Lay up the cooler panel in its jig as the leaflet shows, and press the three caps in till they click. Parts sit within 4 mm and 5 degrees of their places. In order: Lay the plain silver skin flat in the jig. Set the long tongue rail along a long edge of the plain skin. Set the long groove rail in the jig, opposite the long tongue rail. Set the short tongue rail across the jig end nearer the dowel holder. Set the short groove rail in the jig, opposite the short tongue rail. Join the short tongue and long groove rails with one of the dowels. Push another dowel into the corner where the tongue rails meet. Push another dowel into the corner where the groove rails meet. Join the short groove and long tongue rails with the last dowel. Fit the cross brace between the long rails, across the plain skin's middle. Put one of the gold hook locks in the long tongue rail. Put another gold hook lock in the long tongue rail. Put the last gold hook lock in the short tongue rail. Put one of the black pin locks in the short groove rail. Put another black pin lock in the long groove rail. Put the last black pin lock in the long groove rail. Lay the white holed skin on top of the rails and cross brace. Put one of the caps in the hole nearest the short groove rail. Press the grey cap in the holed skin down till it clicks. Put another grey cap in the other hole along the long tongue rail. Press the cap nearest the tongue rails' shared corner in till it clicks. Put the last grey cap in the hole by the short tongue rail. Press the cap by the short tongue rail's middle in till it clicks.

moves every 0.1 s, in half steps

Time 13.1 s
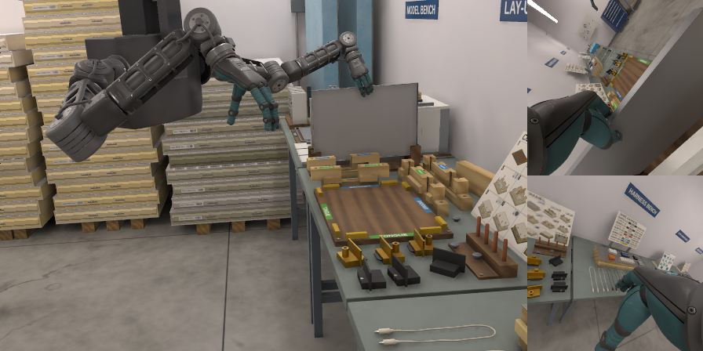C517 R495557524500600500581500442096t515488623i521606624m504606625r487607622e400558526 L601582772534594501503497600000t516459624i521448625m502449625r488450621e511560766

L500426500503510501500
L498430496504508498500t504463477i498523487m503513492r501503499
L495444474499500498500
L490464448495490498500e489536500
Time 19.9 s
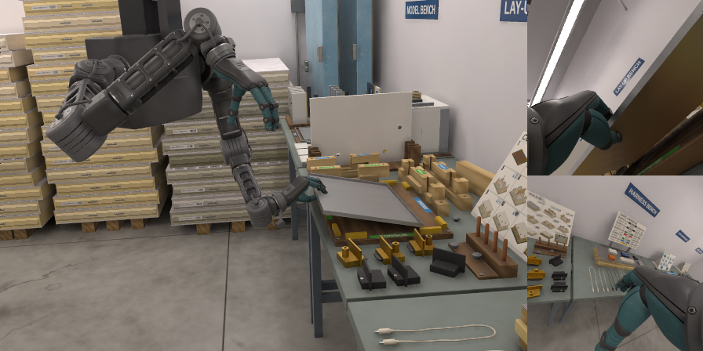C517 R495557524500600500581500442096t515488623i521606624m504606625r487607622e400558526 L543647652586533540466594495000t515460624i520449624m507449624r487450621e471620713

L488554499498498486500e497504458
L494542501498500490500m499513493
L494530501497500493500t503469485i499516492m500508496r501503499
Lt501489496i500506498m501503499r500501499
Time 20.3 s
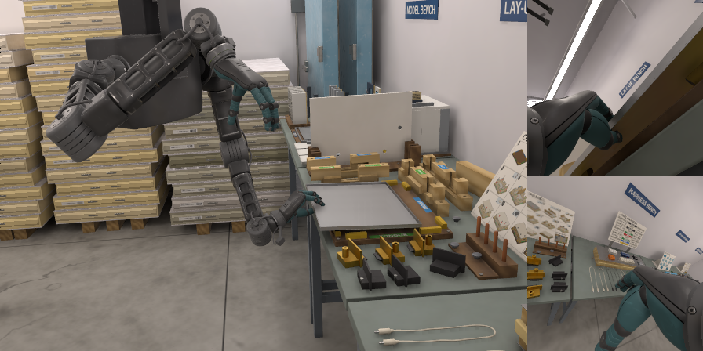C517 R495557524500600500581500442096t515488623i521606624m504606625r487607622e400558526 L542656652589524539476597494000t515461624i521449624m503450624r488451621e471620705

Lt500501500i499499500m502499500r500499500
L498498501t500502500i499497500m501497500r500497500
L498496501t500504500i500495500m500495500r500495500
Lt500511499i500485500m501486500r500487500
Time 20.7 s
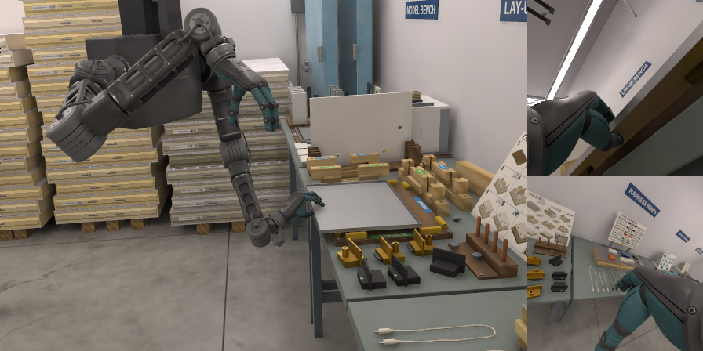C517 R495557524500600500581500442096t515488623i521606624m504606625r487607622e400558526 L541656652588525540476597493003t515465625i521446625m504447625r488448621e471620705

L500496500t499512499i500487500m500487500r500489500
L500494500t500508500i500492501m500491501r500490500
L496494500t500501501r500494500
L480496500
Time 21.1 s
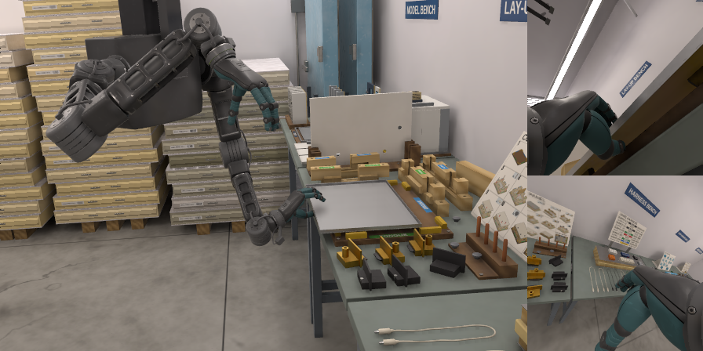C517 R495557524500600500581500442096t515488623i521606624m504606625r487607622e400558526 L541655652588525540476597493026t515475624i521434626m504434625r487435621e470620706

L464496498t500498500
L451494498
L452492499498500501500i500499500
L470486502495500504500
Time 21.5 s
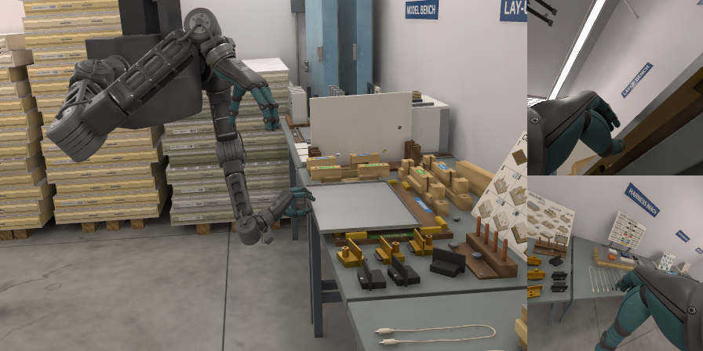C517 R495557524500600500581500442096t515488623i521606624m504606625r487607622e400558526 L532653652588526539475597493024t515473624i521434626m504434626r487433621e466621708

L491480504493500505500
L502482504493500505500
L501490502
L500496500498500501500
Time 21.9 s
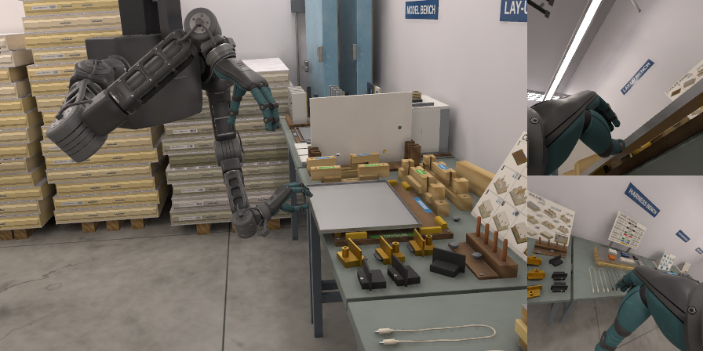C517 R495557524500600500581500442096t515488623i521606624m504606625r487607622e400558526 L531650652587531538472595489024t515473624i521433626m504434626r487433621e465621712

L500496500
hold
L500500500
hold
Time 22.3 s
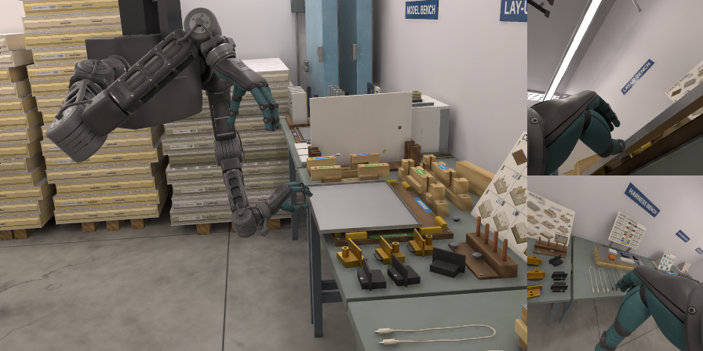C517 R495557524500600500581500442096t515488623i521606624m504606625r487607622e400558526 L531650652587531538472595488024t515473624i521433626m504434626r487433621e465621712

hold
L502500484498498501500
L503500468499498503500
L504500455
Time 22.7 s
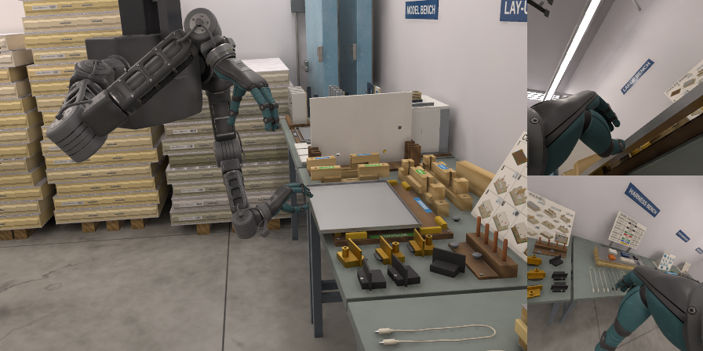C517 R495557524500600500581500442096t515488623i521606624m504606625r487607622e400558526 L531650649587532539471595488024t515473624i521433626m504434626r487433621e465621708

L504502455499500503500
L504502455499500503500
L504502455499500503500
L506502458500500504500
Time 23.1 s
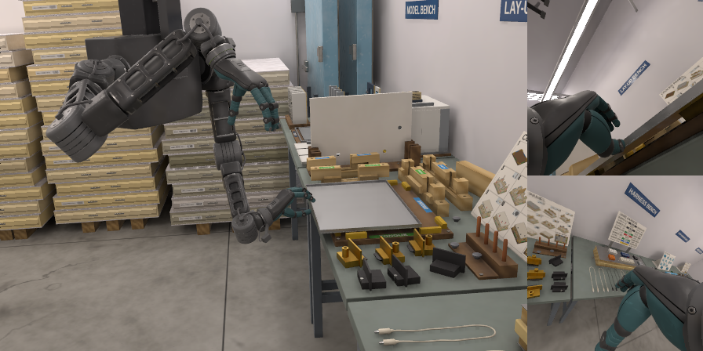C517 R495557524500600500581500442096t515488623i521606624m504606625r487607622e400558526 L532650640586533539470594487024t515473624i521433626m504434626r487433621e466620698

L509500466500500504500
L516500482498500505500
L520500496498500505500
L522498501498500505500
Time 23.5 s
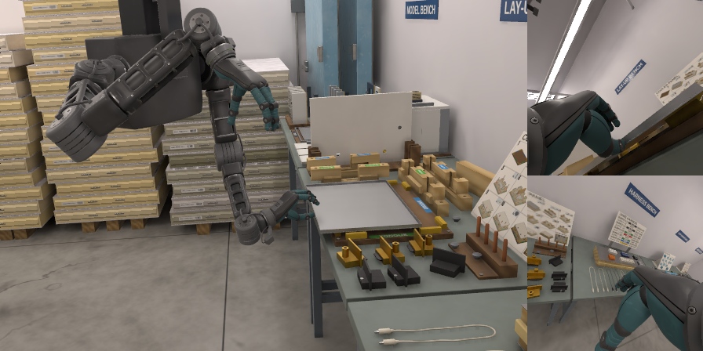C517 R495557524500600500581500442096t515488623i521606624m504606625r487607622e400558526 L535651634585536539466593486024t515473624i521433626m504434626r487433621e467620694

L521498502498500505500
L518500501497500503500
L516500502497500503500
L514500502
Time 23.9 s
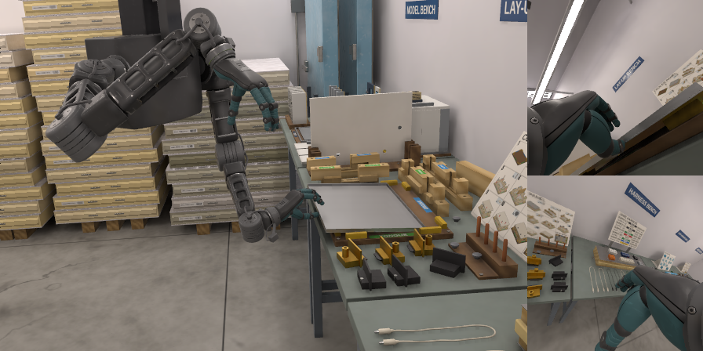C517 R495557524500600500581500442096t515488623i521606624m504606625r487607622e400558526 L538651634584540538464592485025t514473624i521433626m504434626r487433621e468620694

L510500502t501499500
hold
hold
hold
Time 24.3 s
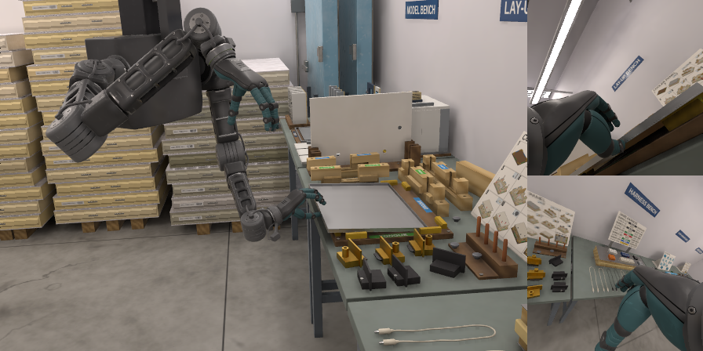C517 R495557524500600500581500442096t515488623i521606624m504606625r487607622e400558526 L539651635583540538463591484025t515473624i521433626m504434626r487433621e468620694

L493500510
L486500522t501498500
L486502539t500499500
L492500552
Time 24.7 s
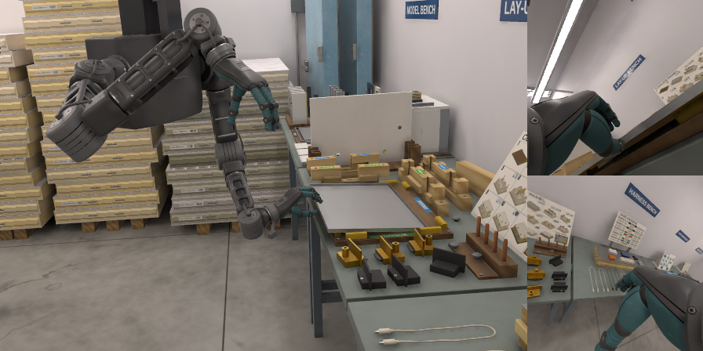C517 R495557524500600500581500442096t515488623i521606624m504606625r487607622e400558526 L537651641583540538463591484023t515472624i521433626m504434626r487433621e467620699

L497500558t500501500
L501500556
L510500543499500503500
L521500528498500505500
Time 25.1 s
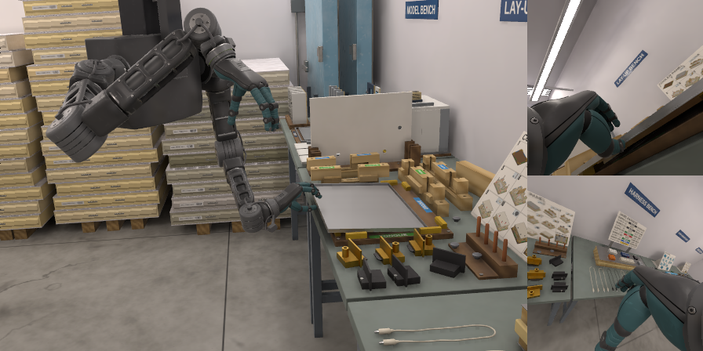C517 R495557524500600500581500442096t515488623i521606624m504606625r487607622e400558526 L538651651583542537461591484024t515473624i521433626m504434626r487433621e466621710

L534500513495498509500
L543502507494498511500
L544502505494500511500
L537504504495500509500
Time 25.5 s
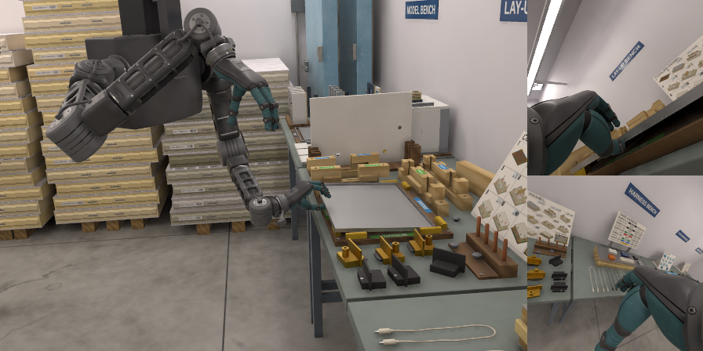C517 R495557524500600500581500442096t515488623i521606624m504606625r487607622e400558526 L546652653579550536454587480024t515473624i521433626m504434626r487433621e468620712

L525506502498500505500
L516510502
L511512500
L506510499
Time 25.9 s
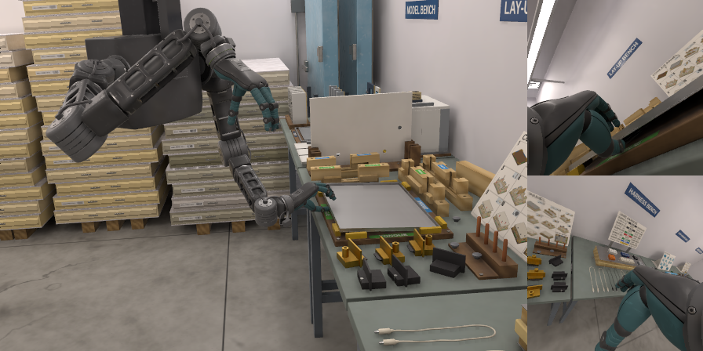C517 R495557524500600500581500442096t515488623i521606624m504606625r487607622e400558526 L549654653578551536453586480025t515473624i521433626m504434626r487433621e470620711

L497504499
L489500500
L489498500
hold
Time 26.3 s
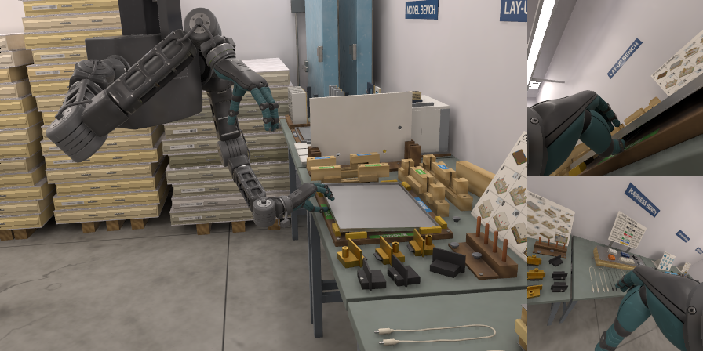C517 R495557524500600500581500442096t515488623i521606624m504606625r487607622e400558526 L548654653578551536453586480024t515473624i521433626m504434626r487433621e469620712

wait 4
L500502500
hold
hold
hold
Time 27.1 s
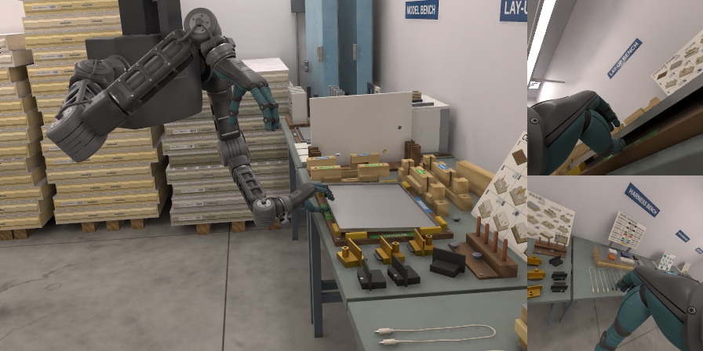C517 R495557524500600500581500442096t515488623i521606624m504606625r487607622e400558526 L548654653578551536453586480024t515473624i521433626m504434626r487433621e469620712

L493496499499502498500
L487492499
L491490500501500497500
L502488499
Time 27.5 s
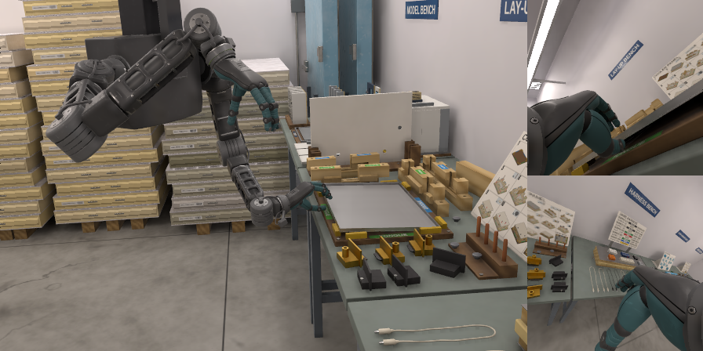C517 R495557524500600500581500442096t515488623i521606624m504606625r487607622e400558526 L546652653579550535454587480024t515473624i521433626m504434626r487433621e468620712

L511492500
L513500501
L512504501
L506504499
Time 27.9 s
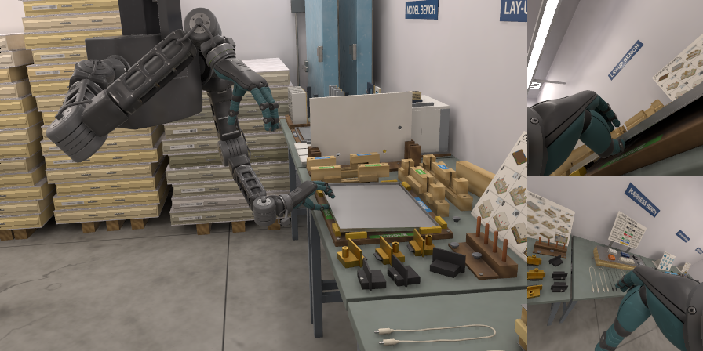C517 R495557524500600500581500442096t515488623i521606624m504606625r487607622e400558526 L548652653579550535454587480024t515473624i521433626m504434626r487433621e470620712

L506506499
L504506500
L501506502
L498506501
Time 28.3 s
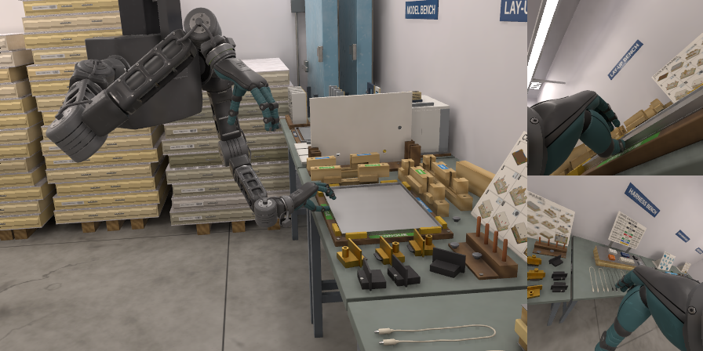C517 R495557524500600500581500442096t515488623i521606624m504606625r487607622e400558526 L549653653579550535454587480024t515473624i521433626m504434626r487433621e470620712

L493504499
L487500499
L489498500
hold
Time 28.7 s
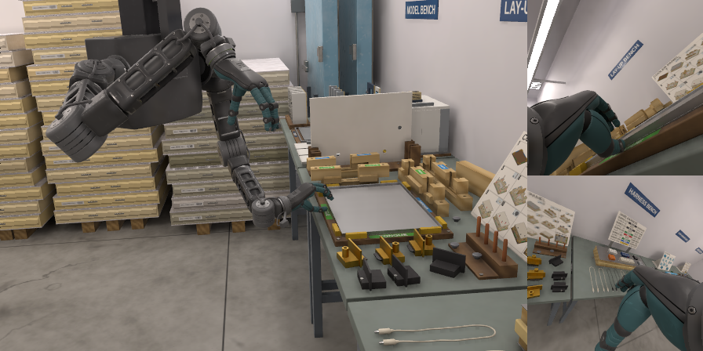C517 R495557524500600500581500442096t515488623i521606624m504606625r487607622e400558526 L547654653579550535454587480024t515473624i521433626m504434626r487433621e469620712

L500500500
hold
L500498500
L500488500
L500474500
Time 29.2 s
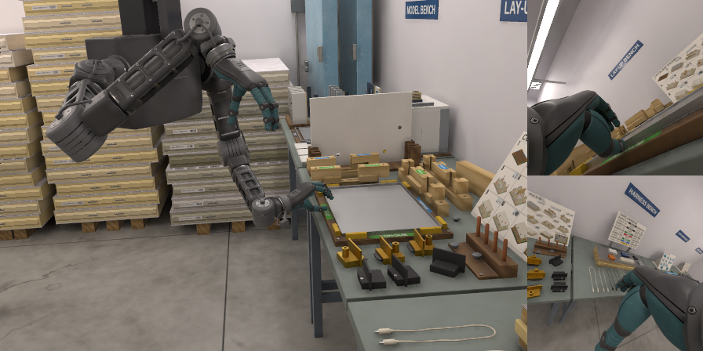C517 R495557524500600500581500442096t515488623i521606624m504606625r487607622e400558526 L547652653579550535454587480024t515473624i521433626m504434626r487433621e469620712

L500460500
L500450500
L500456500
L500468500
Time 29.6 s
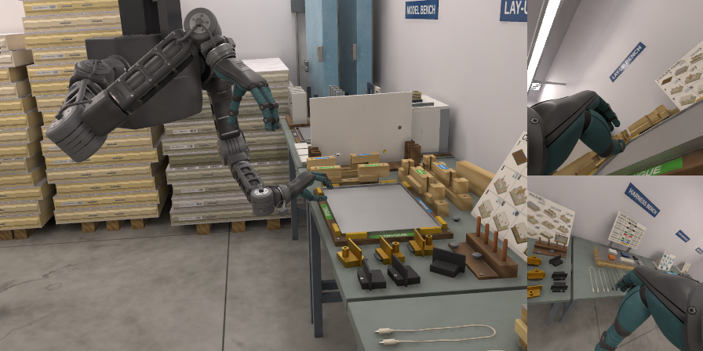C517 R495557524500600500581500442096t515488623i521606624m504606625r487607622e400558526 L547643653579550535454586480024t515473624i521433626m504434626r487433621e469620715

L500484500
hold
hold
R500498500 L500498500
R500490500e497486499 L500488500e505488502
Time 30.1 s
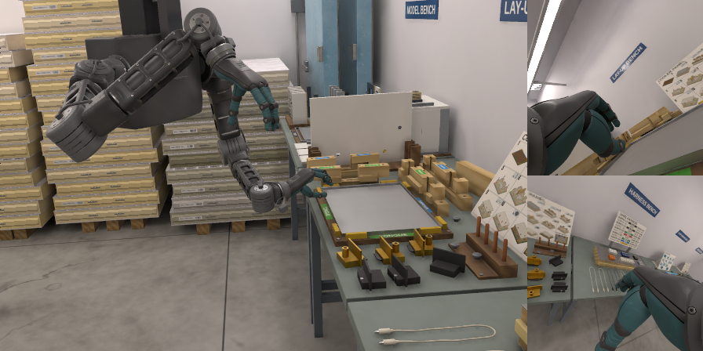C517 R495557524500600500581500442096t515488623i521606624m504606625r487607622e400558526 L547641653579550535454587480024t515473624i521433626m504434626r487433621e469620716

R500474500e497470499 L500474500e505472502
R500458500e500460500 L502460499e501460502
R500454500e502458499 L500456500e498458501
R500458500e500458500 L500458500e498458501
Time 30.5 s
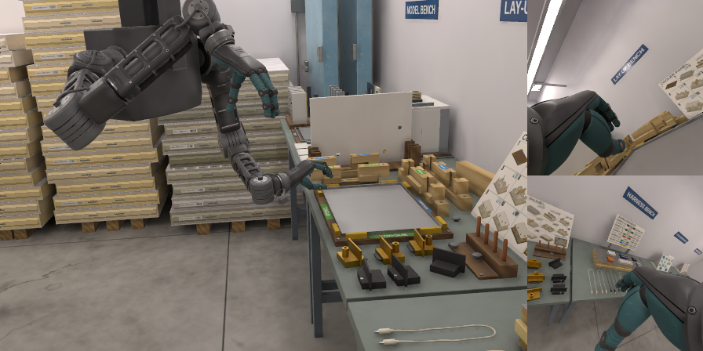C517 R495549524500600500581500442096t515488623i521606624m504606625r487607622e400550526 L547633653579550535454587480024t515473624i521433626m504434626r487433621e469612716

R500470500e498466501 L500470500e500462500
Re498482501 L500486500
hold
hold
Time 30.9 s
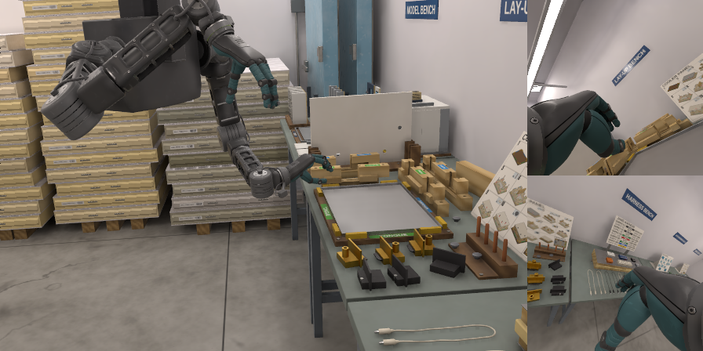C517 R495545524499600500581501442096t515488623i521606624m504606625r487607622e400545526 L547629653579550535454587480024t515473624i521433626m504434626r487433621e469607716

hold
hold
B501501500
B507505499
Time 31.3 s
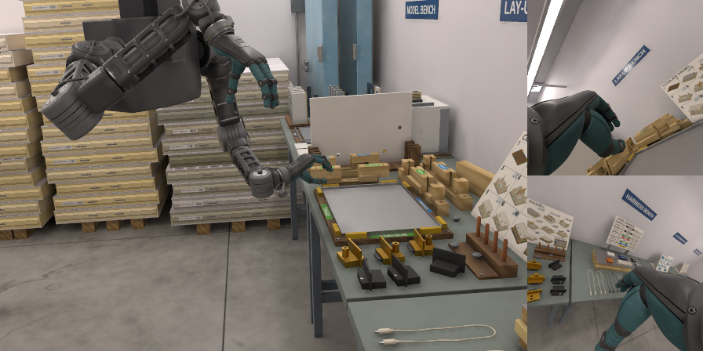C517 R495545524499600500581501442096t515488623i521606624m504606625r487607622e400545526 L547629653579550535454587480024t515473624i521433626m504434626r487433621e470607716

B518514498
B529524497
B538530496
B543533495
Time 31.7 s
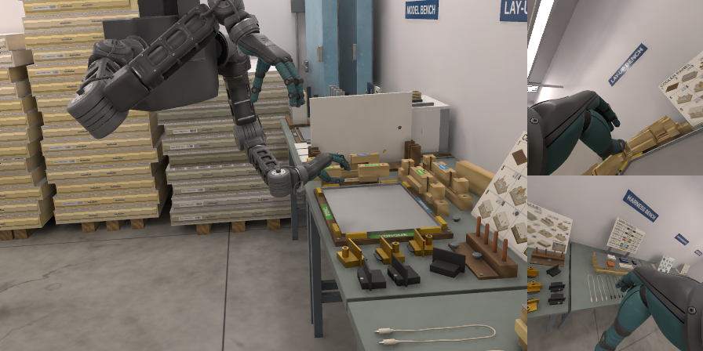C517 R511545524500600500581500441096t515488623i521606624m504606625r487607622e413545527 L564629652579550535454587481024t515473624i521433626m504434626r487433621e484607716

B542534495
B537530496
B528522497
B515513498
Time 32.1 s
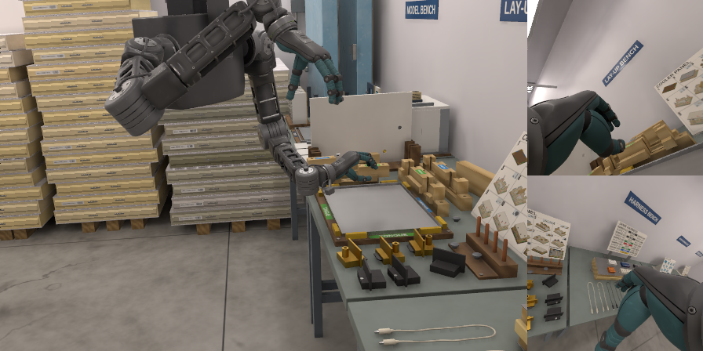C517 R528545524500600500580500440096t515488623i521606624m504606625r487607622e432545528 L583629652580550534454587481024t515473624i521433626m504434626r487433621e506607716

hold
hold
hold
hold
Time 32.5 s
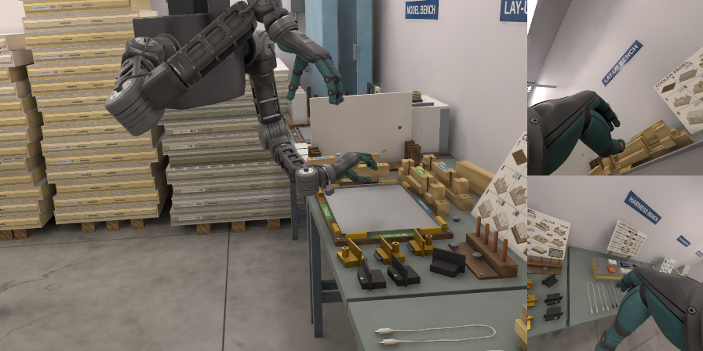C517 R528545524500600500580500440096t515488623i521606624m504606625r487607622e433545528 L583629651580550534454587481024t515473624i521433626m504434626r487433621e507607716

hold
hold
hold
hold
hold
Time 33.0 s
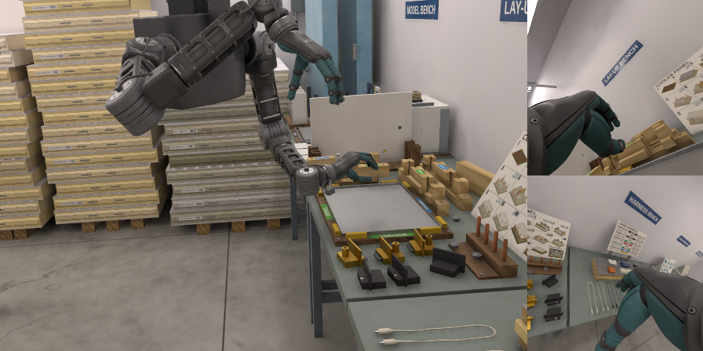C517 R528545524500600500580500440096t515488623i521606624m504606625r487607622e433545528 L583629651580550534454587481024t515473624i521433626m504434626r487433621e507607716

hold
Lt500501500i500499500
Lt499508502i501490502m500495501r500504498
Lt499522502i502478502m500482502r501517487
Lt500532500i503467499m501469501r502528466
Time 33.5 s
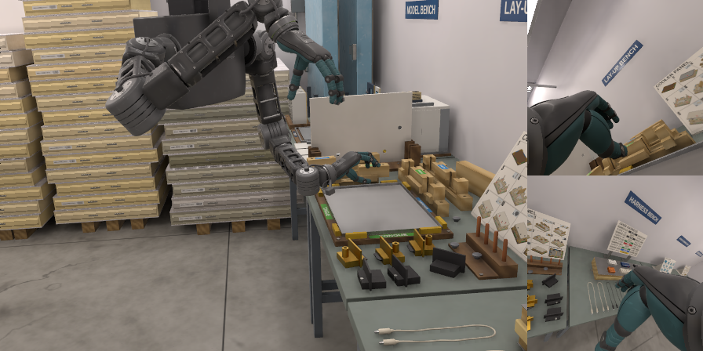C517 R528545524500600500580500440096t515488623i521606624m504606625r487607622e433545528 L583629651580550534454587481042t514482626i522423628m504427627r488440617e507607716

Lt501530497m502468499r502521455
Lt501519496i501483496m502478497r501508462
Lm501489498r501499479
hold
